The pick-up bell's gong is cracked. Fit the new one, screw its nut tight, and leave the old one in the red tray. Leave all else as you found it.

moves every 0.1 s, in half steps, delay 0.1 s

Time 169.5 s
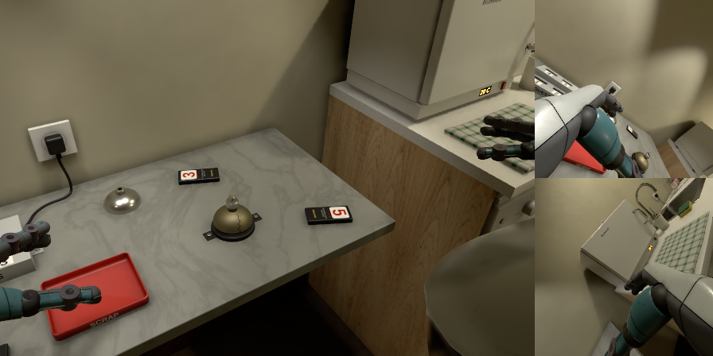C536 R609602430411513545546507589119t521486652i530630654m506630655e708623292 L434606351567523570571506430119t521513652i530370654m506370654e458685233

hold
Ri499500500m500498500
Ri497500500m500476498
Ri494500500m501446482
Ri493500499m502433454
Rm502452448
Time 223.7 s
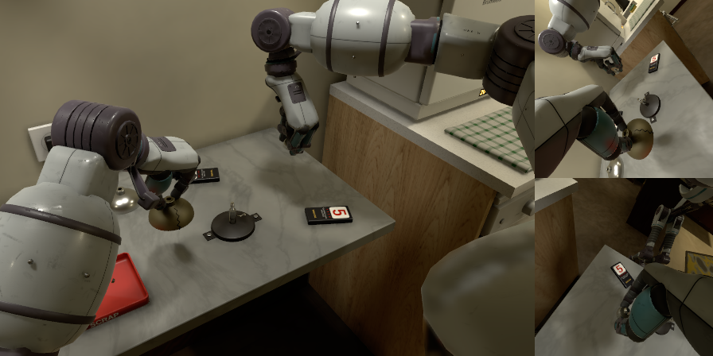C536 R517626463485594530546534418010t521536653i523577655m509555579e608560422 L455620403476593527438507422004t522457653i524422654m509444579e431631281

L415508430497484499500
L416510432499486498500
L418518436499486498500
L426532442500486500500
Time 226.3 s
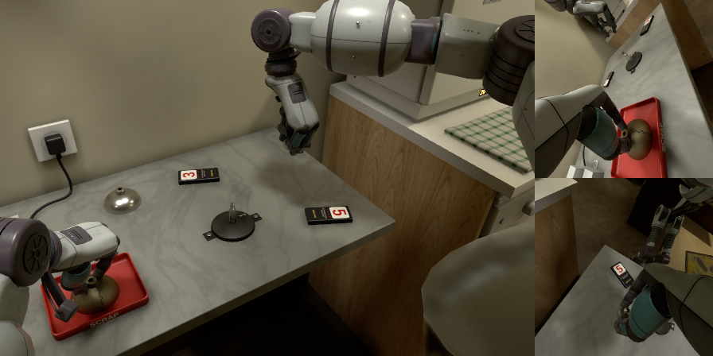C536 R517626463485594530546534418010t521536653i523577655m509555579e608560422 L426645378472594521453506412005t520458653i523421654m509444578e424646247

L500480500t500503500i499497500
L499462503t501508500i499493500m500501504
L500444507t501510500i499492500m500500507
L499436517t501508500i499495500m500499508
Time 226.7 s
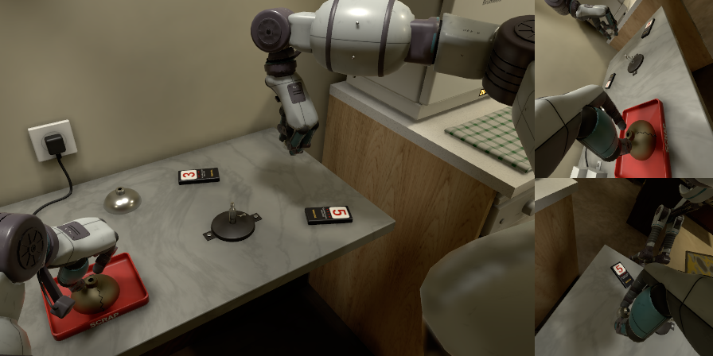C536 R517626463485594530547534418010t521536653i523577655m509555579e608560422 L426641378473594522453507412010t520462653i523417654m509445579e424645247

L496444543498502501500i500499500m500500508
L495458571498504501500t501502500m500501506
L494476593500504500500i500502500m500500503
L495492602501506502500m500500502
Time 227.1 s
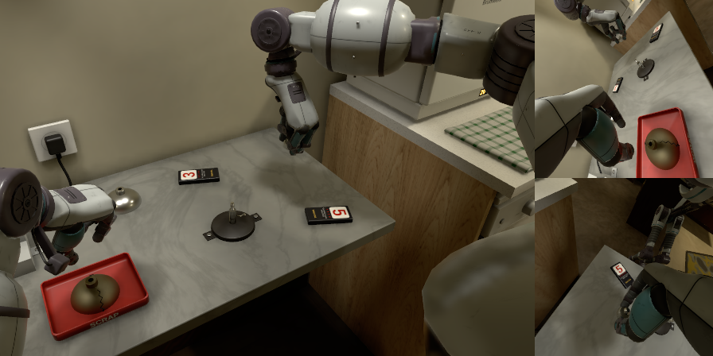C536 R517626463485594531547534418010t521536653i523577655m509555579e608560422 L425630386473594522451506413020t521469653i522413654m509445589e423637259

L493498603501506502500m500500502
L493498603501506502500
L493498603503506501500m500500502
L496500604504506502500
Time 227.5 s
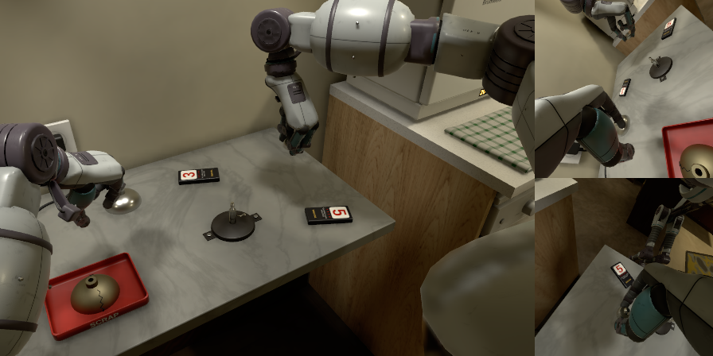C536 R517626463485594530547534418010t521536653i523577655m509555579e608560422 L423628407474594522448506415020t521470653i522414654m509445592e428629277

L494500605502504503500
L493500603502504503500
L494506600502506503500
L494516593504506502500e547448572
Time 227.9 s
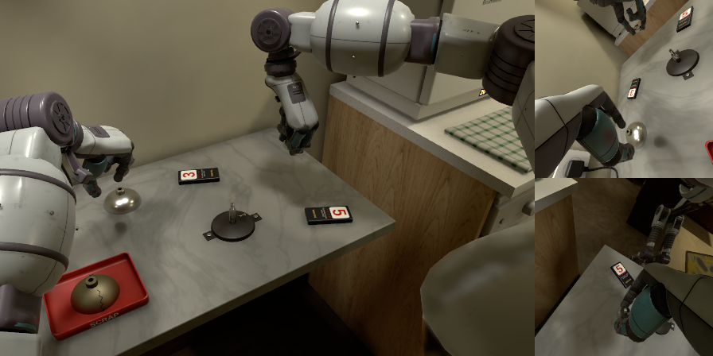C536 R517626463485594530547534418010t521536653i523577655m509555579e608560422 L422628429474594524444506417020t521470653i522414654m509445593e436620296

L495534571e531456549
L492548547e515470524
L491552524e501488506
L495544510
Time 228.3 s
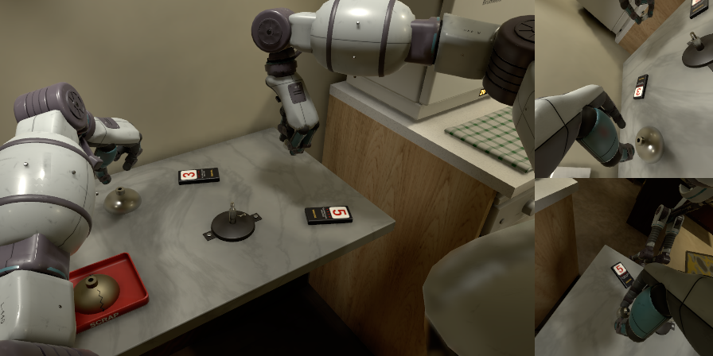C536 R517627463485594530546534418010t521536653i523577655m509555579e608560422 L421634444475593525442506419020t521470653i522414654m509445593e444610307

L497526502
hold
L500500500
hold
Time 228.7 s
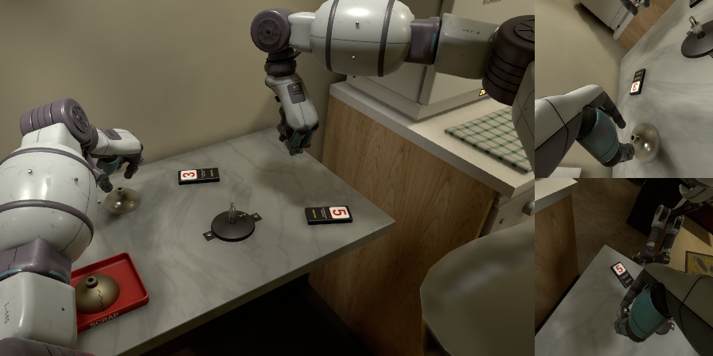C536 R517626463485594530547534418010t521536653i523577655m509555579e608560422 L420640446474593526442506419020t521470653i522414654m509445593e444611307

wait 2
L500504500
L500506500
L500510500
L497512499
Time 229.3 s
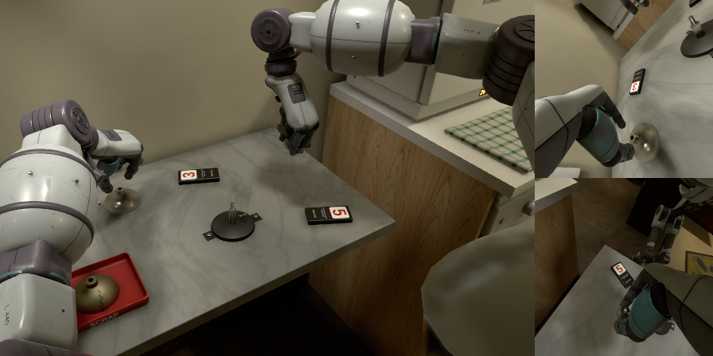C536 R517626463485594530546534418010t521536653i523577655m509555579e608560422 L420641446474593526442506419020t521470653i522414654m509445593e444611307

L497512499
L500510500
L500510500
L500512500
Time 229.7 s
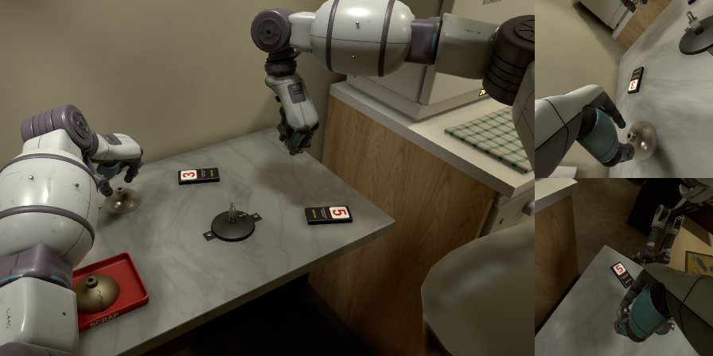C536 R517626463485594530546534418010t521536653i523577655m509555579e608560422 L419643446474593526442507419020t521470653i522414654m509445593e444613307

L500512500
L500510500
L500510500
L500512500
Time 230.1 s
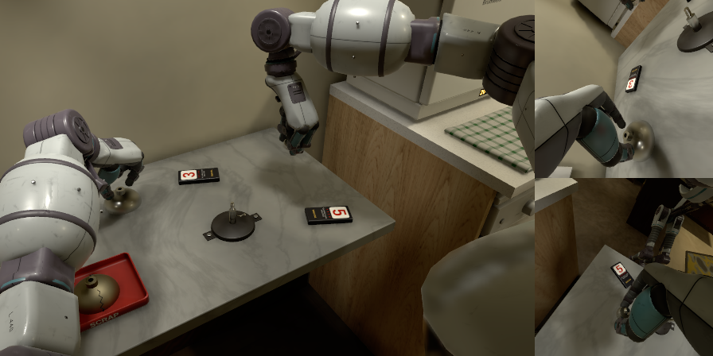C536 R517626463485594530546534418010t521536653i523577655m509555579e608560422 L419646446474593526442506419020t521470653i522414654m509445593e444614307

L500512500
L500500500
hold
hold
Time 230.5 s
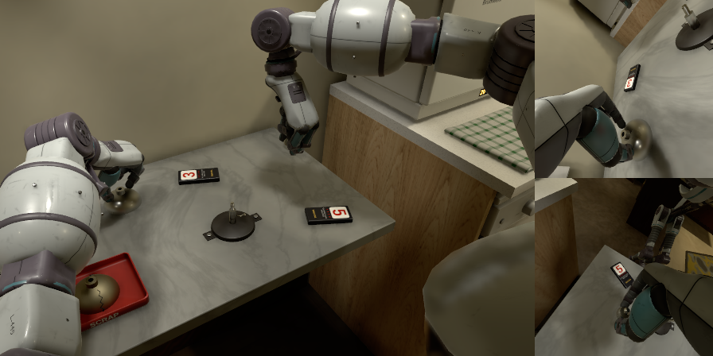C536 R517626463485594530546534418010t521536653i523577655m509555579e608560422 L419647446474593526442506419020t521470653i522414654m509445593e444615307

hold
hold
hold
L500500500i500498500
L502496499t500496500i500502500
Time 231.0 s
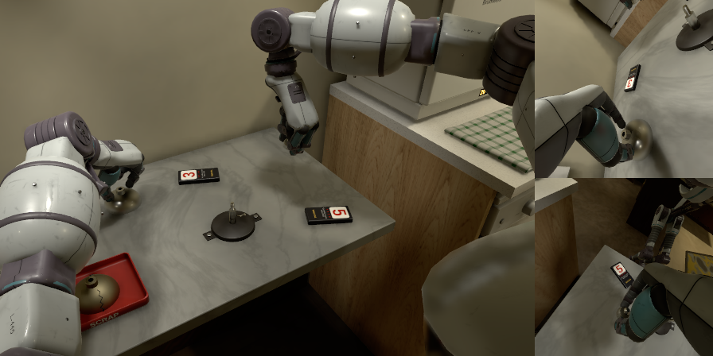C536 R517626463485594530546534418010t521536653i523577655m509555579e608560422 L419647446474593526442506419020t521470653i522414654m509445593e444614307

L502492499t500495500
L502492499
L500496500t500496500i500503500
Lt500496500
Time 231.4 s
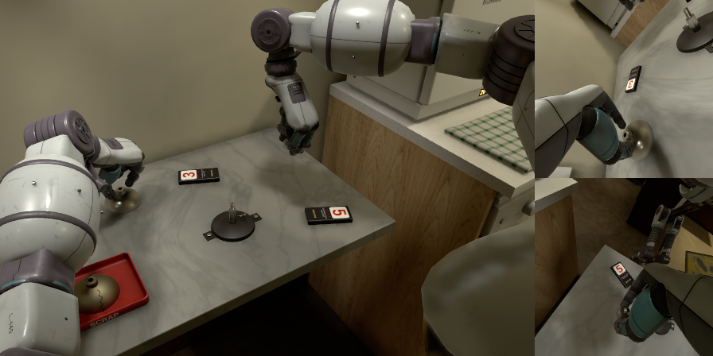C536 R517626463485594530546534418010t521536653i523577655m509555579e608560422 L420645446474593526442506419015t521465653i523416654m509445593e444614307

Li500503500
Lt500496500i500503500
Lt500496500i500503500
Lt500496500i500503500
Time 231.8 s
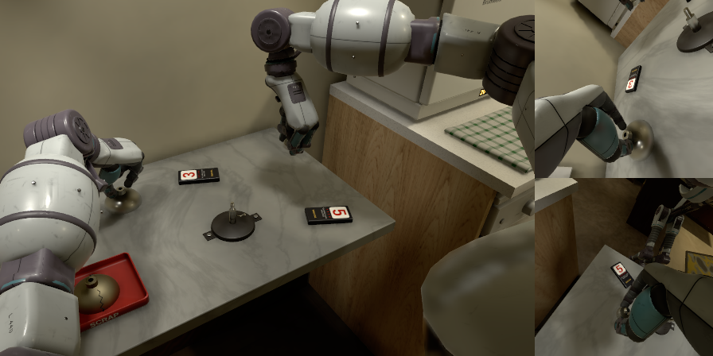C536 R517626463485594530546534418010t521536653i523577655m509555579e608560422 L420645446474593526442506419009t521461653i523419654m509445593e444614307

Lt500496500i500503500
Lt500496500i501503500
Lt500498499i500501499
Lt501494498i501506499m500500497
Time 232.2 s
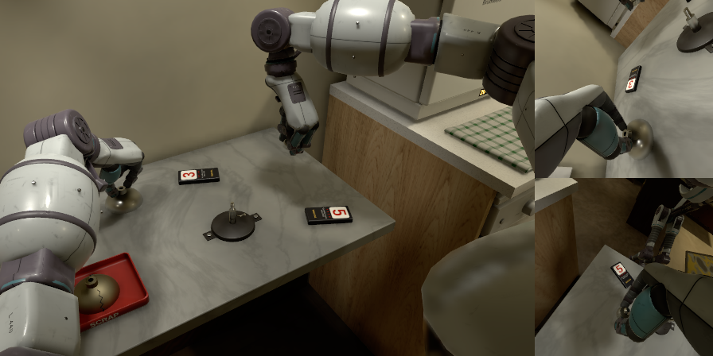C536 R517626463485594530546534418010t521536653i523577655m509555579e608560422 L420645446474593526442506419005t521458654i523421655m509445593e444614307

Lt501490496i501510497m500501496
hold
Lt501490497i502510497m500500496
Lm500500496
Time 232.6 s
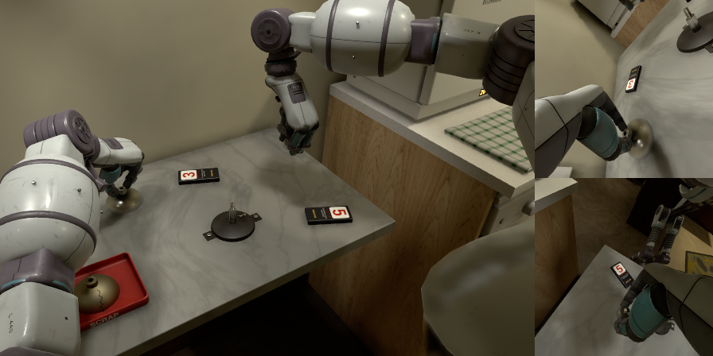C536 R517626463485594530546534418010t521536653i523577655m509555579e608560422 L420645446474593526442506419003t521457652i524423654m509446589e444614307

L500498500m500500496
Lt501489497m500500496
L500494500
L500490500m500500496
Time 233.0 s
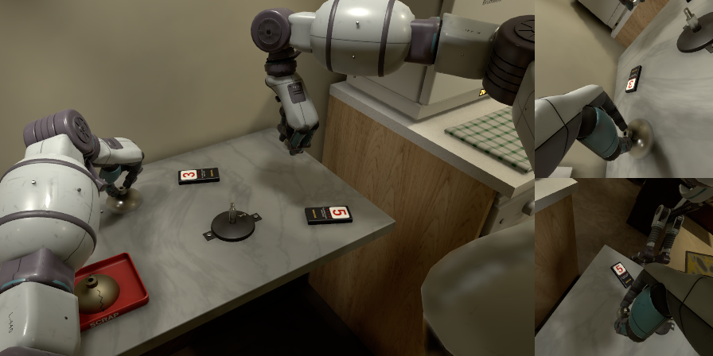C536 R517626463485594530546534418010t521536653i523577655m509555579e608560422 L420645446474593526442506419003t521457653i524423654m509446584e444614307

L500474500e492476503
L502456499m500500497e486460500
L503434498e487454501
L511424495500502500500t502490497m500499498e491458501
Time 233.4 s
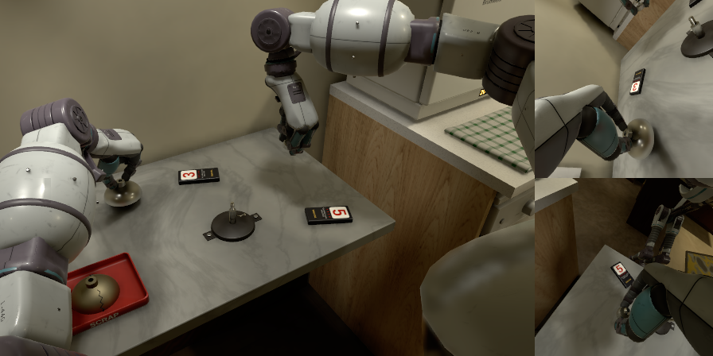C536 R517626463485594530546534418010t521536653i523577655m509555579e608560422 L420639446474593526442506419003t521457653i524423654m509446580e443610307

L533418489500506500500
L557422481500510500500
L582446473499512498500
L598470468499512498500
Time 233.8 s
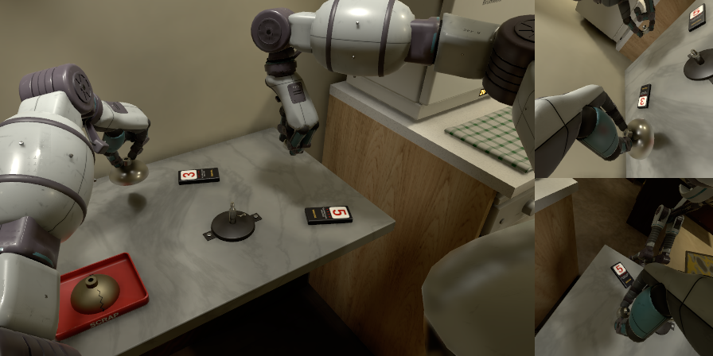C536 R517626463485594530546534418010t521536653i523577655m509555579e608560422 L428622443475593527438506422003t522457653i524423654m509445579e440603305

L606490465499512498500e483524476
L608498466500512500500e485522479
L608500466499514498500
L608500466499514498500
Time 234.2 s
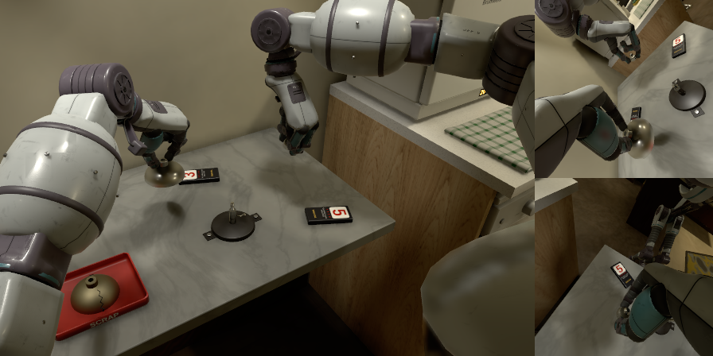C536 R517627463485594530547534418010t521536653i523577655m509555579e608560422 L450620436477593529432506427003t522457653i524423654m509445579e436607300

L611500467499514498500
L611502467499512498500
L602510467499512498500e504518500
L591524472499510498500e504520500
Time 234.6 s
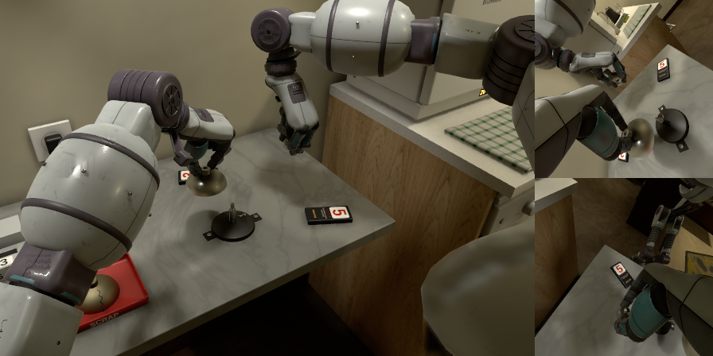C536 R517626463485594530546534418010t521536653i523577655m509555579e608560422 L473620429480593531426506433003t522457653i524423654m509445579e436612299

L559544482
L530560491
L508556497
L500544500
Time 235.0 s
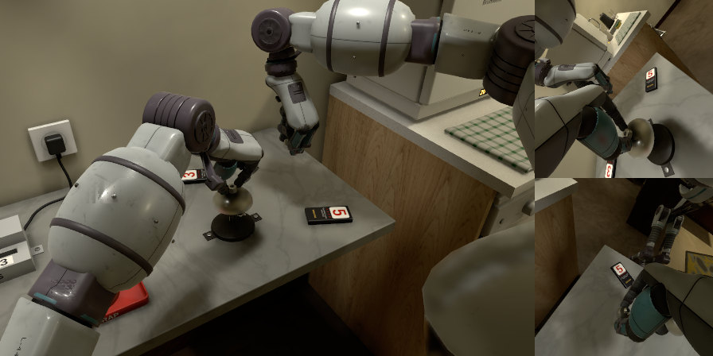C536 R517626463485594530546534418010t521536653i523577655m509555579e608560422 L484630426481593531424506436003t522457653i524423654m509445579e437618297

L500522500
hold
Lt503489498i501509498
hold
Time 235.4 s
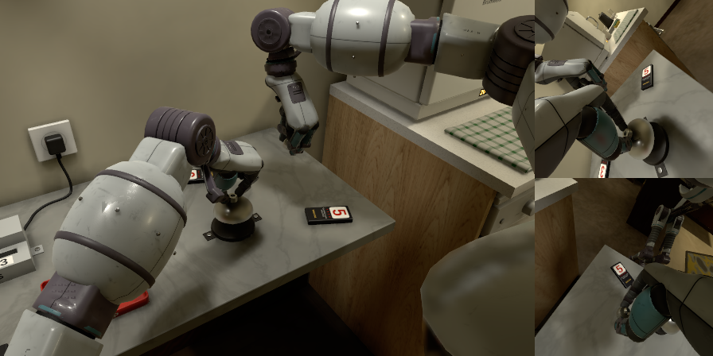C536 R517626463485594530546534418010t521536653i523577655m509555579e608560422 L484634426481593531423506436003t522457653i524423654m509445579e437622296

hold
L497504499503500501500
L496508500504500502500
L497508499
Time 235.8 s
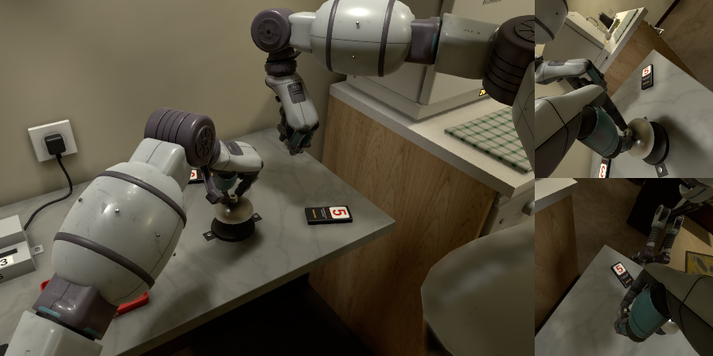C536 R517626463485594530546534418010t521536653i523577655m509555579e608560422 L484634426481593532423507436003t523456653i524422655m509445579e437622296

L500506500
L500508500
L500508500
L500508500
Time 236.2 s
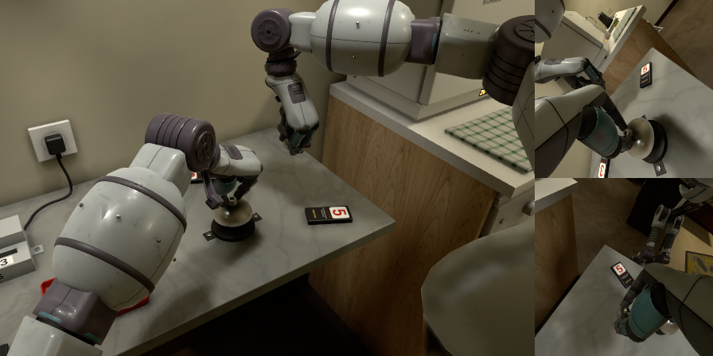C536 R517626463485594530546534418010t521536653i523577655m509555579e608560422 L483636426480592533423506436003t523456653i524422655m509445579e437623295

L500510500
L500512500
L500512500t501491497
L500512500
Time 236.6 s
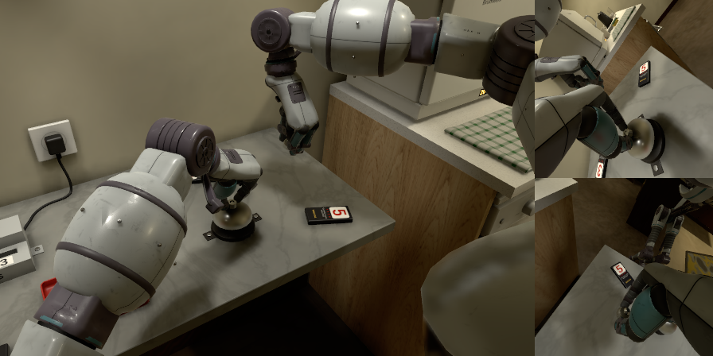C536 R517626463485594530546534418010t521536653i523577655m509555579e608560422 L483638426480592533423507436003t523456653i524422655m509445579e437624295

L500512500
L500512500
L500510500
L500510500
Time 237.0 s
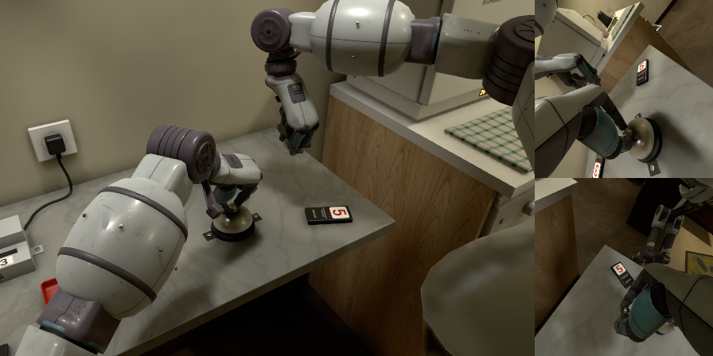C536 R517626463485594530546534418010t521536653i523577655m509555579e608560422 L483641426481592533423507436003t522457653i524422655m509445579e438626295

L500512500
L500500500
hold
hold
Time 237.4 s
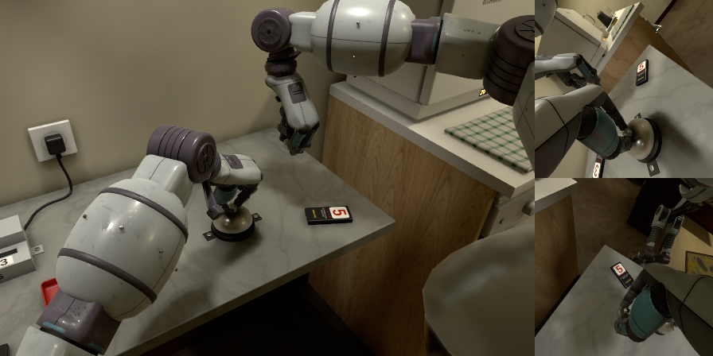C536 R517626463485594530546534418010t521536653i523577655m509555579e608560422 L483640426480592533423507436003t522457653i524422655m509445579e438626294

hold
hold
hold
Lt501494498i500506498
L500500500502498499500t500499500i500501500
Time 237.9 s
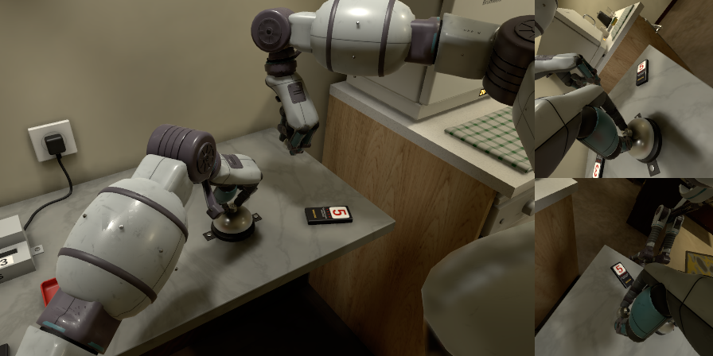C536 R517626463485594530546534418010t521536653i523577655m509555579e608560422 L483641426480592533423507436003t522457653i524422655m509445579e438626294

Lt500501500i500499500
L498500501500502500500
L499498503t500501500i500499500
L501494502i500499500
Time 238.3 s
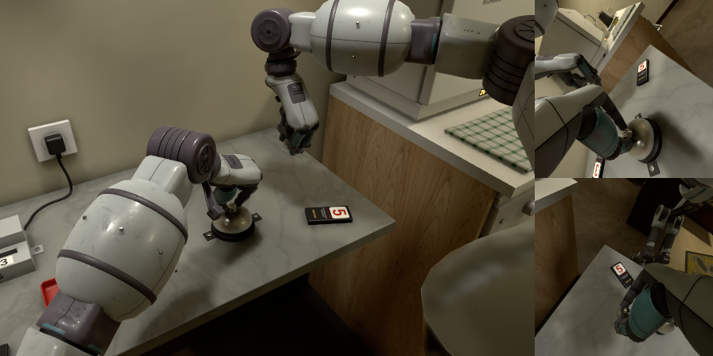C536 R517626463485594530546534418010t521536653i523577655m509555579e608560422 L483641426481592533423507436005t522458653i524421655m509445579e438627294

L502478499t501504500i500496500
R498500497500498500500 L501460497t500510500i499492500m500501506
R484498482497488495500 L498440497t500513500i499490500m500500507
R468498463493478493500 L495430489t499514500i498489500m500500507
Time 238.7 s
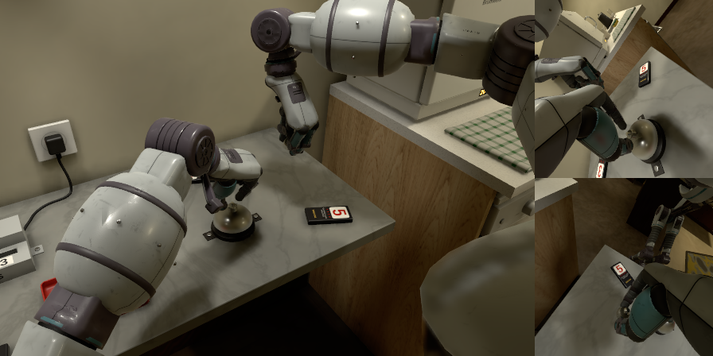C536 R516627463485594530547534418010t521536653i523577655m509555579e608560422 L483636426481592533423507436011t522462653i523417655m509445580e437624295

R456498452491472489500t502507499 L481430465499494498500t500513500i499489500m499500507
R454498448491468489500 L468438440499490498500t500511500i499490500m499500506
R453496447491468489500 L459458419499488498500i500494500m500500505e453484440
R452496445491468489500 L455472408499488498500i500498500m500500503
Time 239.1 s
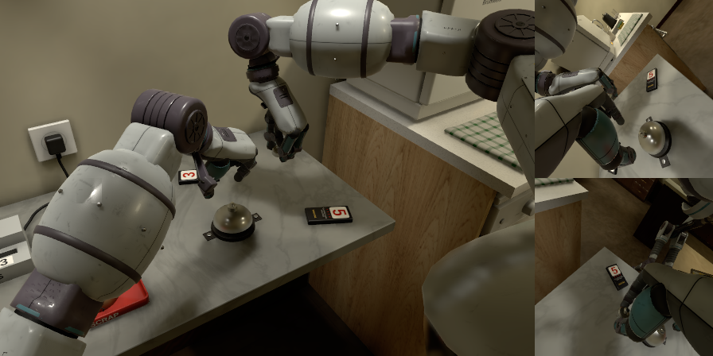C536 R509626454486597522564526427010t522536653i523577655m509555579e598558422 L480622420480592532425507434034t522479653i522403655m508446590e433618292

R453498447490468487500t500507499 L453484405496486498500i500501500
R453500447490466487500 L451488406496486498500
R453500447490468487500e435498493 L451486406496486498500
R453500447491468489500 L452486403496488498500
